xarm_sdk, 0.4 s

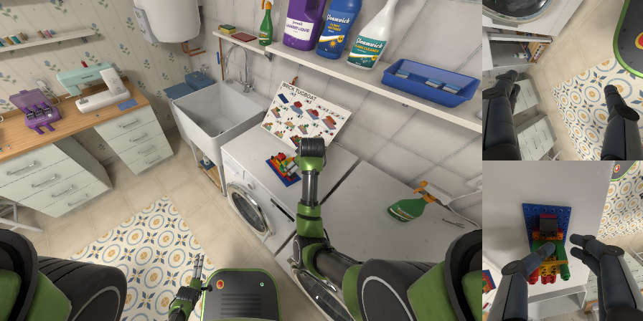R 570 -237 941, 9 26 -96, -65 75 14, 22, tips 0 -21 146, 12 19 146, -12 19 147. L 202 220 512, 72 0 -69, -69 0 -72, 126, tips 0 75 145, 12 -74 147, -12 -74 147. Base. Head 0 52. Camera 107 0 1595, 62 0 -78, 0 -100 0
right.set_servo_cartesian([569.8, -237.3, 941.5, 171.5, 14.0, -140.9])
right.set_gripper_position(152)
right.move_thumb(0.0, -20.6, 146.0)
right.move_index(11.5, 19.1, 146.5)
right.move_middle(-11.5, 18.9, 146.8)
left.set_servo_cartesian([202.4, 220.0, 511.6, -134.0, 0.1, -90.0])
left.set_gripper_position(850)
left.move_thumb(0.0, 75.1, 145.5)
left.move_index(11.5, -74.1, 146.5)
left.move_middle(-11.5, -74.1, 146.5)
base.move(0.0, 0.0, 0.0)
head.move(0.1, 51.5)

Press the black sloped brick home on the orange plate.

right.set_servo_cartesian([569.6, -237.6, 924.1, 171.9, 13.6, -140.3])
right.set_gripper_position(154)
right.move_thumb(0.0, -20.4, 145.9)
right.move_index(11.5, 18.6, 146.6)
right.move_middle(-11.5, 19.4, 147.0)
left.set_servo_cartesian([202.3, 220.2, 511.5, -134.0, 0.1, -90.0])
base.move(0.1, 0.0, 0.0)
